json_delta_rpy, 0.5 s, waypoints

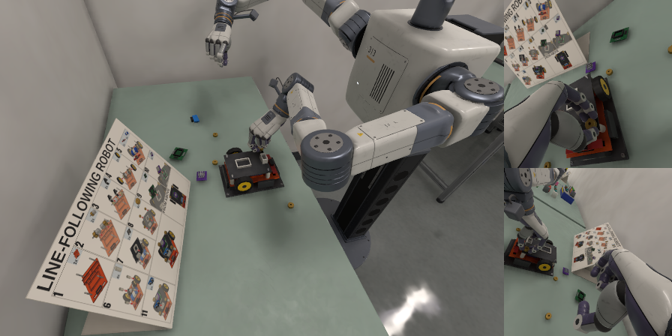R 517 -284 257, 13 32 -94, 35 87 34, 27, tips 17 18 106, 16 76 107, 6 44 74, -10 40 66, -22 39 59. L 440 -45 90, 0 1 -100, -97 -24 -1, 12, tips 14 -31 124, 24 -56 125, 6 -60 124, -10 -43 56, -22 -42 51. Base. Camera 646 549 657, -20 -65 -73, -97 25 4

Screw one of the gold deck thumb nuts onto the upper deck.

{"right": {"position": {"x": 0.0, "y": 1.0, "z": 0.2}, "rotation": {"roll": -0.1, "pitch": 0.0, "yaw": 0.0}, "thumb": {"thumb_x": 0.1, "thumb_y": -0.1, "thumb_z": -0.1}, "index": {"index_x": 0.0, "index_y": -0.1, "index_z": 0.0}, "middle": {"middle_x": 0.0, "middle_y": 0.0, "middle_z": 0.1}, "ring": {"ring_x": -0.1, "ring_y": -0.1, "ring_z": -0.4}, "little": {"little_x": 0.5, "little_y": 0.1, "little_z": 0.1}}, "left": {"position": {"x": -3.4, "y": 0.3, "z": -2.5}, "rotation": {"roll": -0.3, "pitch": 0.5, "yaw": -65.3}, "grip": 0.00, "thumb": {"thumb_x": 0.9, "thumb_y": -15.9, "thumb_z": -5.0}, "index": {"index_x": -1.0, "index_y": 3.9, "index_z": -1.5}, "middle": {"middle_x": -0.6, "middle_y": 9.6, "middle_z": -4.3}, "ring": {"ring_x": -0.1, "ring_y": -0.3, "ring_z": -0.2}, "little": {"little_x": 0.4, "little_y": 0.0, "little_z": 0.0}}, "base": {"forward": 0.0, "left": 0.3, "turn_left": 0.1}}
